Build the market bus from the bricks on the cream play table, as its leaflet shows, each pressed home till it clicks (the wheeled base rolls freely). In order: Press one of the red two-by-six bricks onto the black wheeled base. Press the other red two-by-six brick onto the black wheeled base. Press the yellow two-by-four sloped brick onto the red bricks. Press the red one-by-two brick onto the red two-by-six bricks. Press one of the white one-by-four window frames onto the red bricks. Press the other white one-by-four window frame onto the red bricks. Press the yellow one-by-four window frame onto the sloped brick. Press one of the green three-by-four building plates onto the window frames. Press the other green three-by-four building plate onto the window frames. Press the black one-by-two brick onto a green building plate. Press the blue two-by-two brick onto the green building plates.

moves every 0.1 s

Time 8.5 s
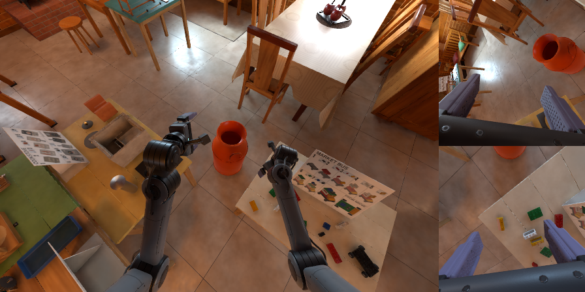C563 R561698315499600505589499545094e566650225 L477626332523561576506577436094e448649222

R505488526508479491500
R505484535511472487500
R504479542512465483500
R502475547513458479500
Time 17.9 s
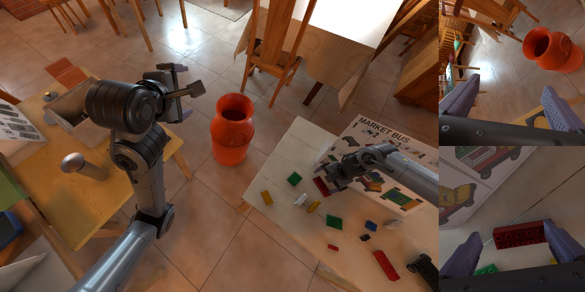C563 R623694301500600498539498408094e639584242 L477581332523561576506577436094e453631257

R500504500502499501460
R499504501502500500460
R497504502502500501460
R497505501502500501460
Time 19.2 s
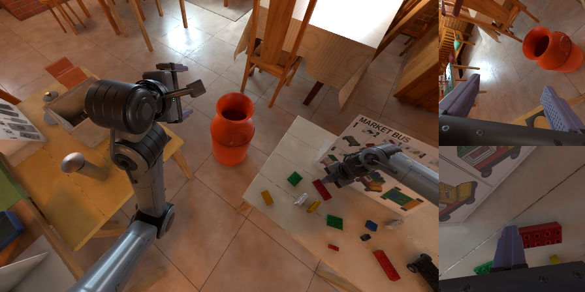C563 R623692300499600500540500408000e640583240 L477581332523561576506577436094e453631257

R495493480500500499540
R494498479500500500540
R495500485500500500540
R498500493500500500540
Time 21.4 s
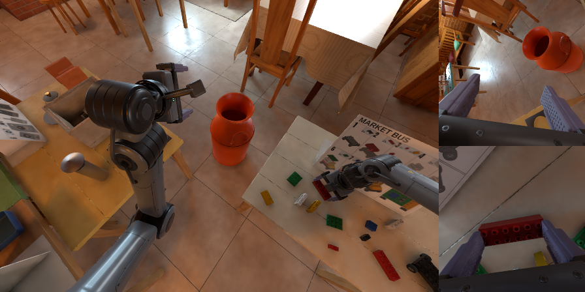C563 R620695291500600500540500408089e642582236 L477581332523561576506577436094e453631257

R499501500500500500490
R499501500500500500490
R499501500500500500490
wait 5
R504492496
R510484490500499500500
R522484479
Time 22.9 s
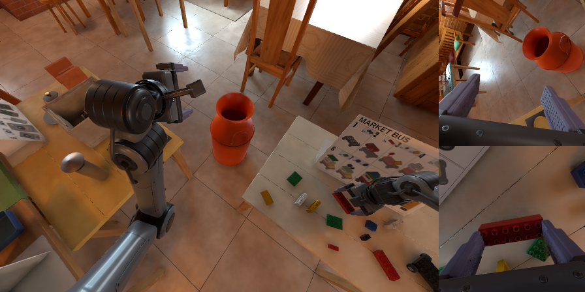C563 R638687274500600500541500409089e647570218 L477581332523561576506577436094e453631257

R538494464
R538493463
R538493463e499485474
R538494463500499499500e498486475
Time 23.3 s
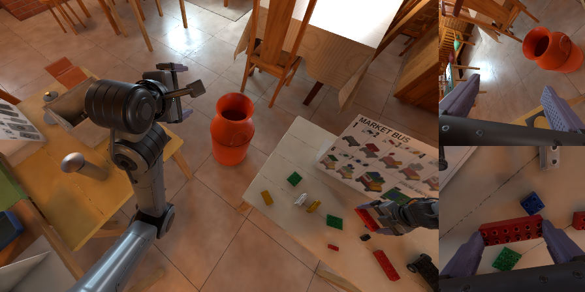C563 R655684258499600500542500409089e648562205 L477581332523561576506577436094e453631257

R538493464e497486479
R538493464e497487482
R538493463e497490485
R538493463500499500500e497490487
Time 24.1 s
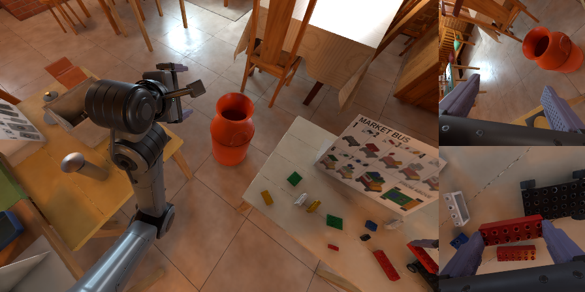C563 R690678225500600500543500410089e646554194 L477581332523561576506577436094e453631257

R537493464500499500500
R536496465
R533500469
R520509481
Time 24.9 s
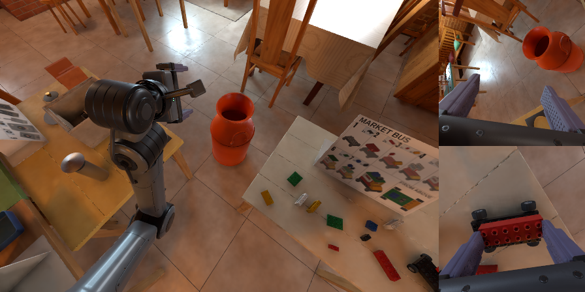C563 R707681208500600500544500410089e647561199 L477581332523561576506577436094e453631257

hold
R500500500
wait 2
R499501498
R498502497
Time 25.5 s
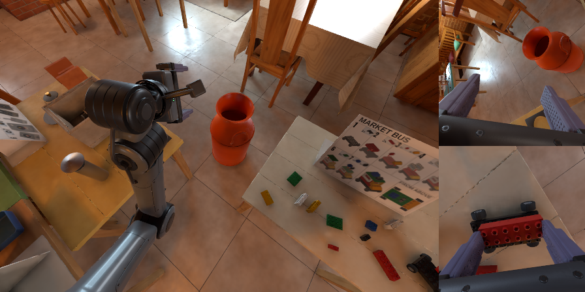C563 R707681208500600500544500410089e647561199 L477581332523561576506577436094e453631257

R499503498500501499500
R500504500
R499506500
R499506500
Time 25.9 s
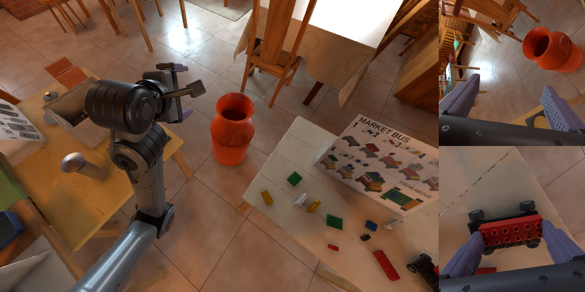C563 R707683208500600500543500410089e647562199 L477581332523561576506577436094e453631257

R500505500
R501504500
R500503499
R498502499
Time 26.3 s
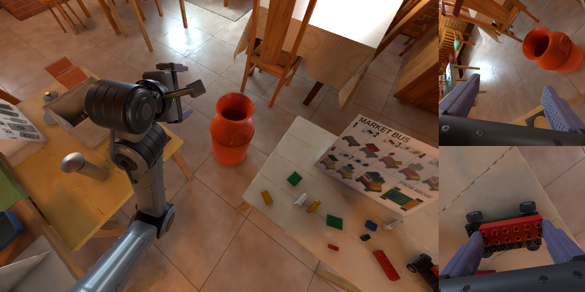C563 R707685207500600500543500410089e647563200 L477581332523561576506577436094e453631257

R500502500
R502502501
R500505502
R498508502
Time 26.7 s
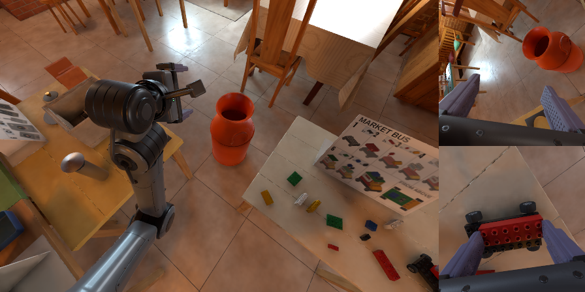C563 R707686207500600500543500410089e647564201 L477581332523561576506577436094e453631257

R497510502
R495513503
R494516504
R493518504
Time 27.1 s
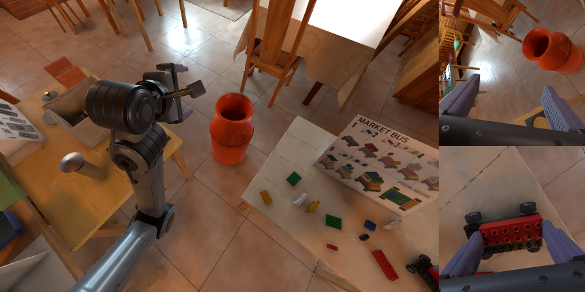C563 R707687207500600500543500410089e647564200 L477581332523561576506577436094e452631257

R493516504
hold
hold
R492516505
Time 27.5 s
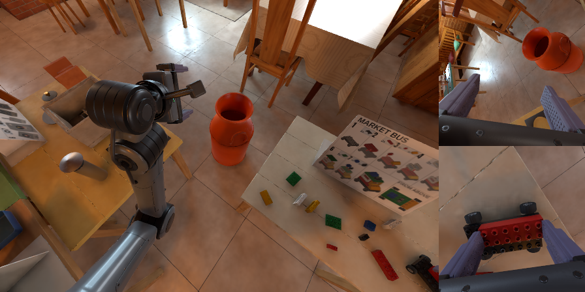C563 R707687206500600500543500410089e647564201 L477581332523561576506577436094e452631257

hold
R494512505
R497504505
R499500504500500500510
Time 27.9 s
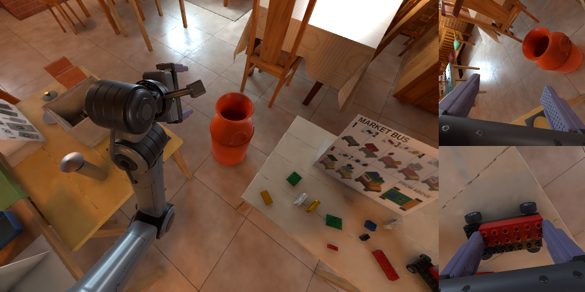C563 R707686207500600500543500410089e647564201 L477581332523561576506577436094e453631257

hold
hold
hold
R499500501
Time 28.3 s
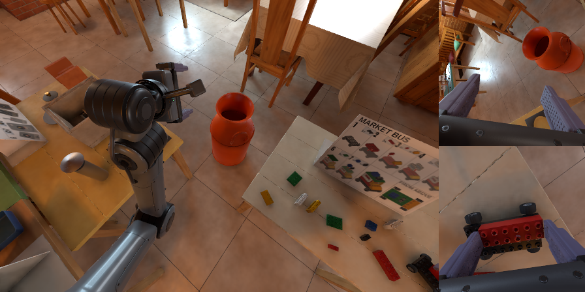C563 R707686207500600500543500410094e647564201 L477581332523561576506577436094e453631257

hold
hold
hold
R497492501
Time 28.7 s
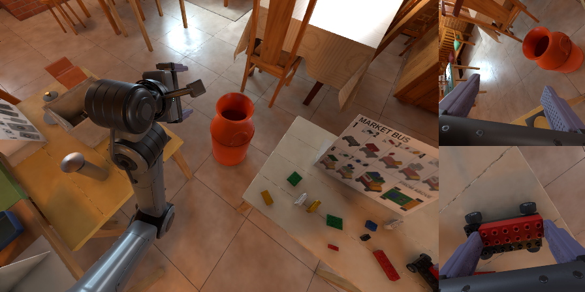C563 R707686208500600500543500410094e647564201 L477581332523561576506577436094e453631257

R491485502500502500500
R477489505500503500500
R462498510500502501500e495483480
R454503513500503501500
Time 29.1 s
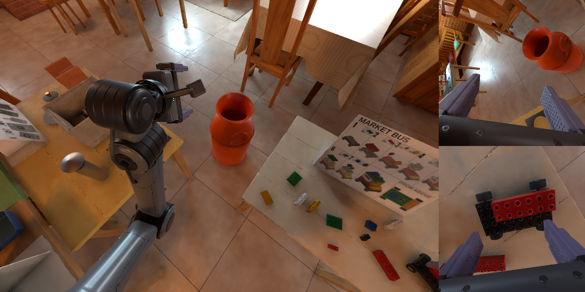C563 R694682211500600500540500408094e646556193 L477581332523561576506577436094e453631257

R453504514500503500500
R453504512500503500500
R454504512500503501500
R456505512500503501500
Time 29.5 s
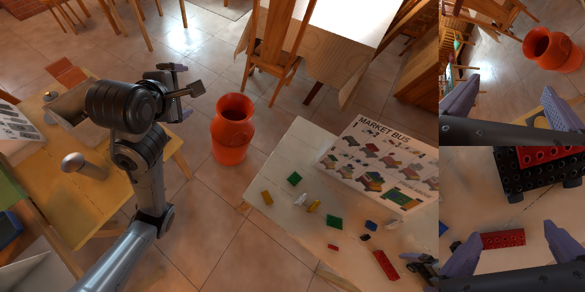C563 R673684216500600500536500407094e644551188 L477581332523561576506577436094e453631257

R462507510500503500500e498500493
R476512506500503500500
R490515502
R497510502
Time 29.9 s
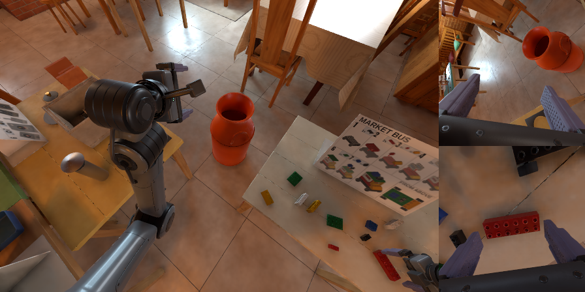C563 R664688218500600500532500405094e644553188 L477581332523561576506577436094e453631257

R499504501
hold
hold
hold
R500509499500501500500
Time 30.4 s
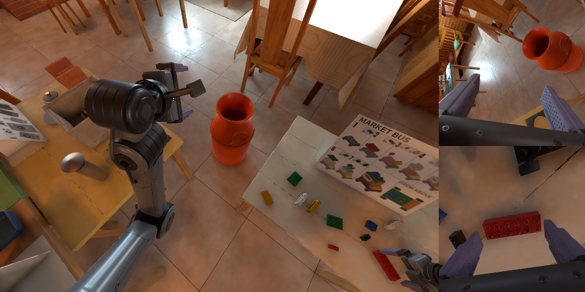C563 R664689219500600500532500405094e644554188 L477581332523561576506577436094e453631257

R500517499
R500513499
R500505499
hold
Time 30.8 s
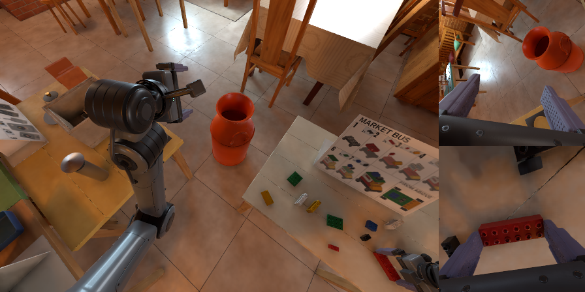C563 R664694218500600500532500405094e645557191 L477581332523561576506577436094e453631257

R500501500
R500501500500500500460
R500501500500500500460
R500501500500500500460
hold
R500501500500500500460
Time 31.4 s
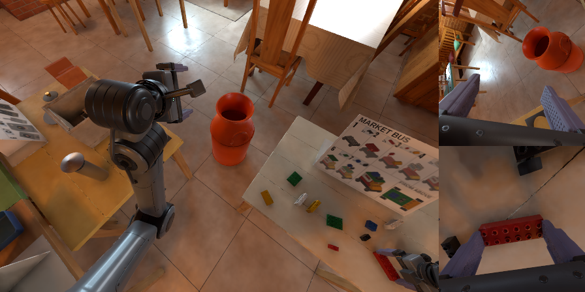C563 R664694218500600500532500405089e645557191 L477581332523561576506577436094e453631257

R500501500500500500490
R500501500500500500490
R500501500500500500490
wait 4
R503492499500499500500
R508482497500498500500
R520478491500498500500
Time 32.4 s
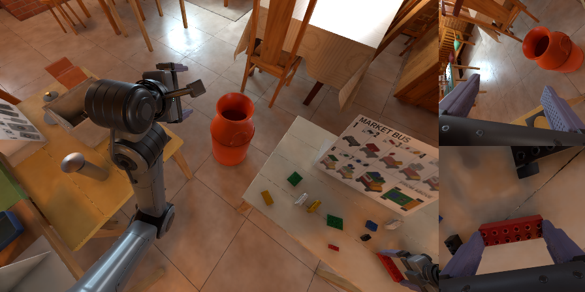C563 R666691218500600500533500406089e645554189 L477581332523561576506577436094e453631257

R531479487500497500500
R538480484500497500500e497494493
R540481484500497500500
R540481484500496500500
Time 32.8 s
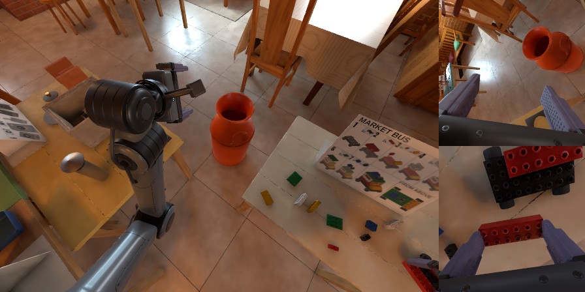C563 R682681211500600500537500407089e643550187 L477581332523561576506577436094e453631257

R540481483500496500500
R538486484500497500500
R532492487500497500500
R518504493500497499500
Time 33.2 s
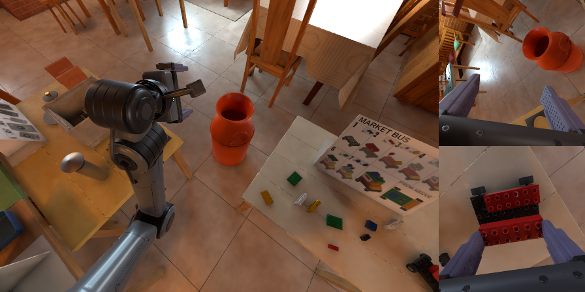C563 R698675205499600500542500409089e644551190 L477581332523561576506577436094e453631257

R506513498
R500512500
R499505500
R500501500
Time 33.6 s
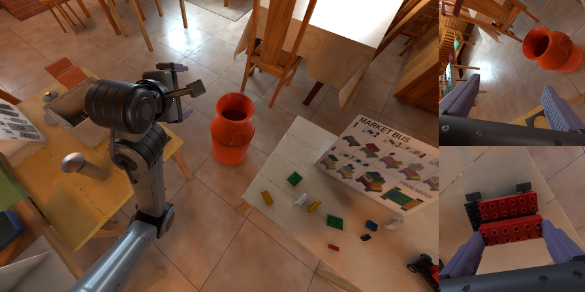C563 R700679204501600500544500410089e645554192 L477581332523561576506577436094e453631257

hold
hold
hold
R500505500500500501500
R499509500
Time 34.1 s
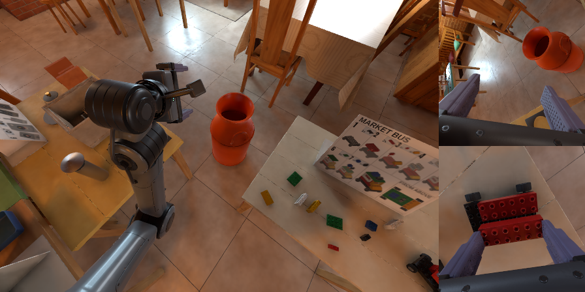C563 R700680204500600500544500410089e645555192 L477581332523561576506577436094e453631257

R499510500
R500510499
R501508501
R502506501
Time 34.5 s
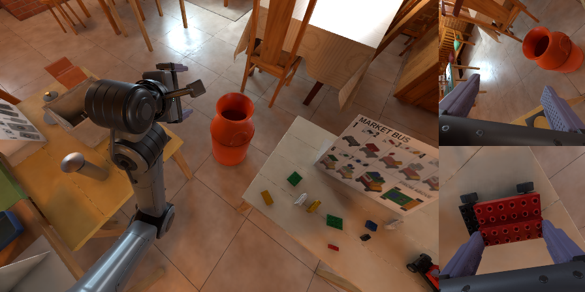C563 R699684204500600500544500410089e646558194 L477581332523561576506577436094e453631257

R502504500
R501502500
R500501500
R498502500
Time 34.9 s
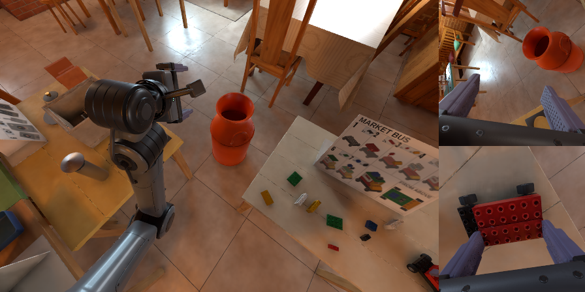C563 R700685204500600500544500410089e646559195 L477581332523561576506577436094e453631257

R498505500
R497507501
R495510503500500500500
R493513503
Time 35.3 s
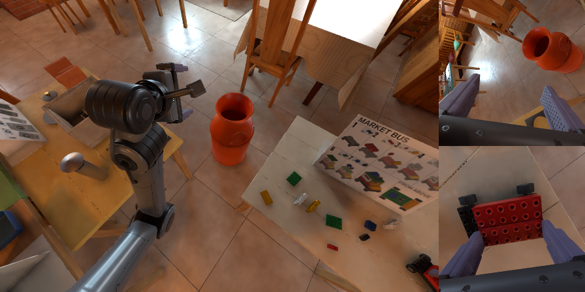C563 R700686204500600500544500410089e646559195 L477581332523561576506577436094e452631257

R491516503
R490518503
R490517503
hold
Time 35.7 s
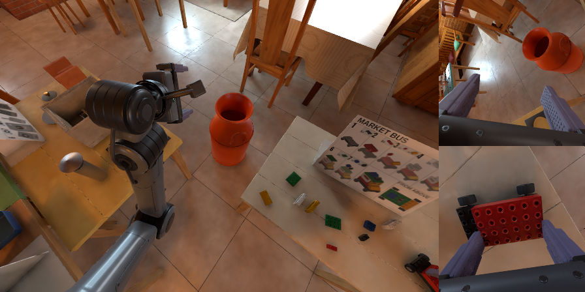C563 R699687204501600500544500410089e646560195 L477581332523561576506577436094e452631257

hold
R495508501
R499501500499500501510
R500500499
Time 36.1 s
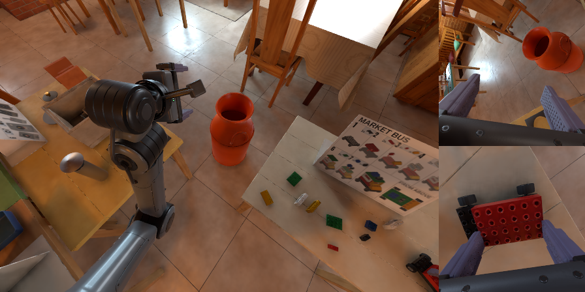C563 R700686204500600500544500410089e646559195 L477581332523561576506577436094e453631257

hold
hold
R500500500
hold
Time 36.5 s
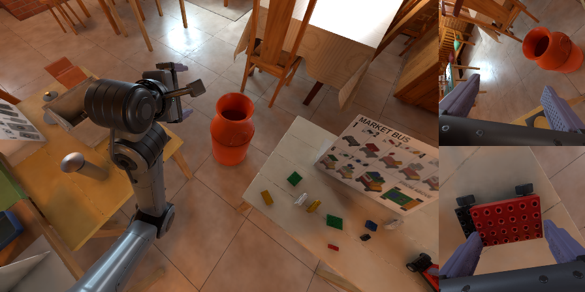C563 R700686204500600500543500410094e646560196 L477581332523561576506577436094e453631257

R500500500500500500500
hold
hold
hold
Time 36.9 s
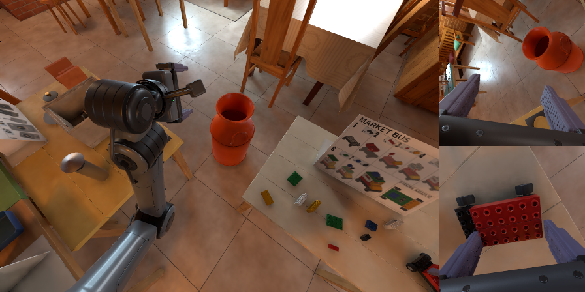C563 R700686204500600500543500410094e646560196 L477581332523561576506577436094e453631257

R496491502e497493489
R490483505501500499486e495484483
R476487513501500498500e494480484
R462496520501501498500e493483483
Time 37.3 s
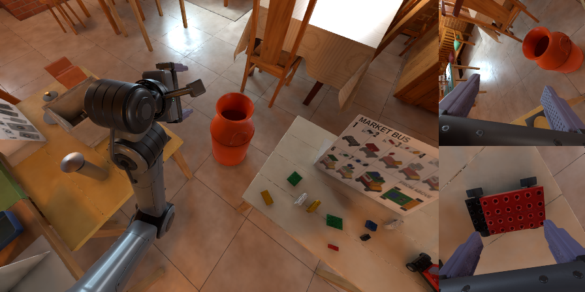C563 R694681207502600500543500410087e644554190 L477581332523561576506577436094e453630258

R455500525501501498500
R454501525501500498500
R455501524501500498500
R455501524502501498500
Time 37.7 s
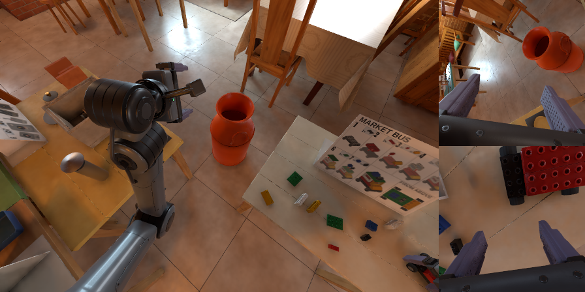C563 R674681218506600502543499410080e642549185 L477580332523561576506577436094e453630258

R454502524502501498500
R454502525501500497500e501504500
R455501525501500497500e502506502
R455501524501501498500e504507507
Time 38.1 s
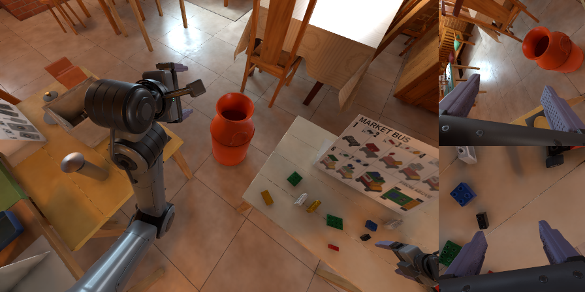C563 R654682229510599504542499409080e642549185 L477581332523561576506577436094e453631257

R455501524501501498500e506510513
R455501525502500498500e506513515
R454501525502500498500
R454501524501501498500
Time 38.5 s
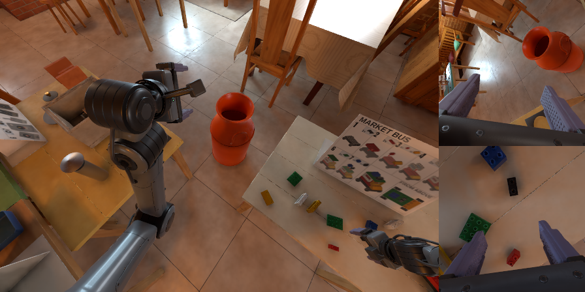C563 R633682239514599506541500409080e645555192 L477580332523561576506577436094e453630258

R455501524501501498500
R455502524501500497500
R455501524501500497500
R454501525501501498500
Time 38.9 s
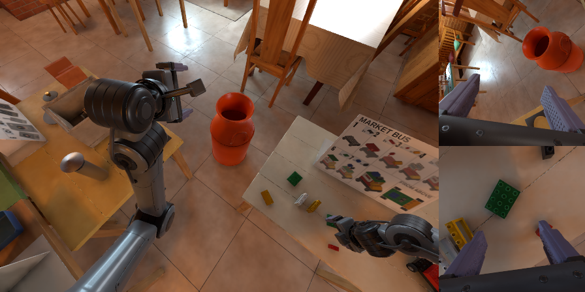C563 R613682250518598508540500409080e648566209 L477580332523561576506577436094e453630258

R455501525501501498500
R455501524501501497500e485538566
R455501524500501497500e476536571
R454501525501501497500e466530574
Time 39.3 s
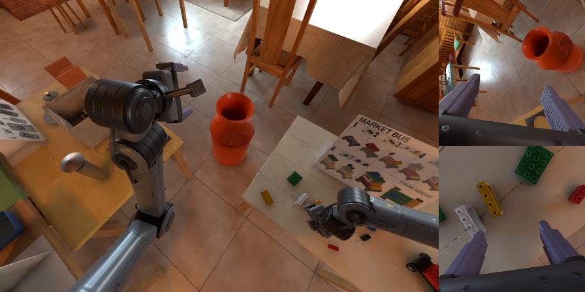C563 R592683261521597509539500408080e641583237 L477581332523561576506577436094e453631257

R454502524501501497500e457520575
R454501524501501497500e448504576
R455501524501501497500e441493571
R455501525501500497500e437487562
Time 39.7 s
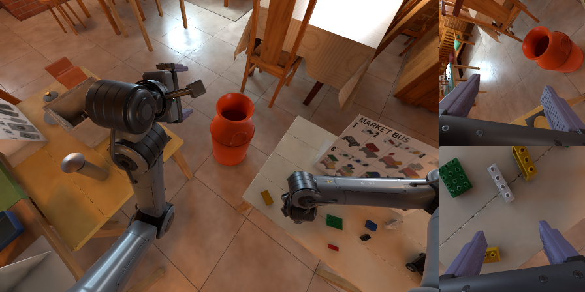C563 R572684272526596511538501408080e619586270 L477581332523561576506577436094e453631257

R456502523500500497500e435485551
R460503520500501498500e440482539
R474509513500501499500e455488523
R489513506501500499500e472494512
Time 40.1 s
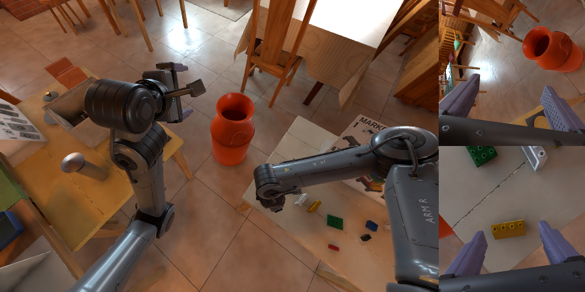C563 R555686280529595512537500407080e594579287 L477580332523561576506577436094e453631257

R497510501e484497506
R499505500e492496503
hold
hold
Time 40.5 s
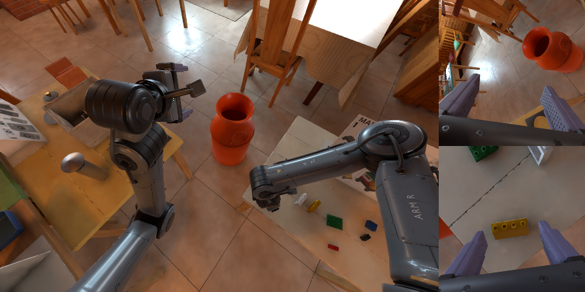C563 R555689281530595513538500407080e589578289 L477581332523561576506577436094e453631257

hold
hold
R500511502
R500522504
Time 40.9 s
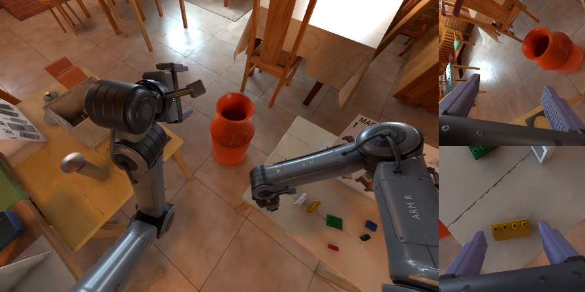C563 R555692281530595512538500407080e589579289 L477581332523561576506577436094e453631257

R499521502
R499514500500501500460
R501508500500501500460
R501504500500500500460
